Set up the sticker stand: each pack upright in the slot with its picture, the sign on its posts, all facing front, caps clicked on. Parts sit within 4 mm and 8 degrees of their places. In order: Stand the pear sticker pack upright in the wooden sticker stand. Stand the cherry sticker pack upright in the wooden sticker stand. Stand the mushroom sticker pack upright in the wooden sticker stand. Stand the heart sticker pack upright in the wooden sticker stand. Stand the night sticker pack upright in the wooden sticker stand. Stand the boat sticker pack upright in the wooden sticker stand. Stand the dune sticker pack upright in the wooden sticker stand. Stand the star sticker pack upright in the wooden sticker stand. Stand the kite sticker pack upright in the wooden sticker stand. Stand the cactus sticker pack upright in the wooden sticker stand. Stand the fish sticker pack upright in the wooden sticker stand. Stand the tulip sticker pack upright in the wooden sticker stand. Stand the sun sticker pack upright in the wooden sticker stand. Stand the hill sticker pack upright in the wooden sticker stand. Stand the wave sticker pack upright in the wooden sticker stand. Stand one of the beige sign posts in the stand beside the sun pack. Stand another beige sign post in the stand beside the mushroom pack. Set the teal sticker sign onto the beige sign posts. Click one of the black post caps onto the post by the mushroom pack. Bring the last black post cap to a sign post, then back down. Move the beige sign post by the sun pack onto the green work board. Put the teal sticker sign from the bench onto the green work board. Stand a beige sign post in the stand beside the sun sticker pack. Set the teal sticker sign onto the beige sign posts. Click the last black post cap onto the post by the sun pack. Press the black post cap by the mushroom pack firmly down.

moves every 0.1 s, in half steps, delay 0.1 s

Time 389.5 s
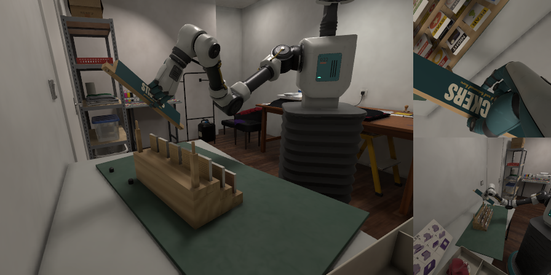C517 R454519432419545537508571430032t515515624i515579625m507545563r490542556l478541551e522530475

R513498474523460498500
R513498474523460498500
R511498474521460499500
R509498473521462499500
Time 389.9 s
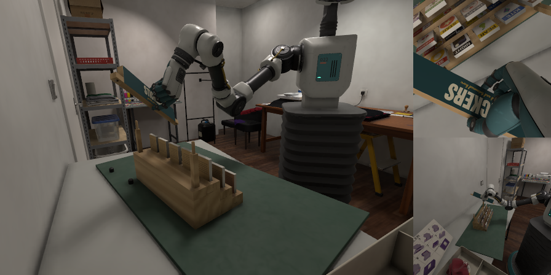C517 R455520426412542521525581447032t515515624i515579625m507545563r490542556l478541551e524530471

R509498473523460500500
R511498472523460500500
R509500471522460502500
R509502473522460502500
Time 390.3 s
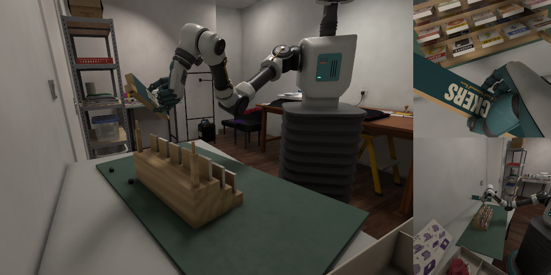C517 R456520419408540503537587467032t515515624i515579625m507545563r490542556l478541551e526529467

R509504473522460504500
R511504472522460504500
R512506470522460504500
R512506470522462504500
